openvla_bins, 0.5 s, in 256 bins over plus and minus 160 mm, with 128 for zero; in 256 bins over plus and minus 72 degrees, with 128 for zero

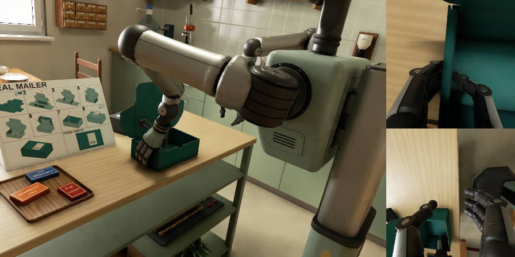R 160 -47 1298, -23 87 43, 73 45 -51, 54, tips 0 -37 145, 23 35 147, 0 35 147, -23 35 147. L -181 120 1142, -41 80 44, 61 -12 78, 4, tips 0 10 143, 23 -13 147, 0 -13 147, -23 -12 146. Base. Camera 1380, 12 -93 -35

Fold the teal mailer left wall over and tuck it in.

127 128 127 128 128 128 110 128 128 128 128 128 128 128 128 128 128 128 128 127 128 127 128 128 128 1 128 128 128 128 128 128 128 128 128 128 128 128 130 222 128
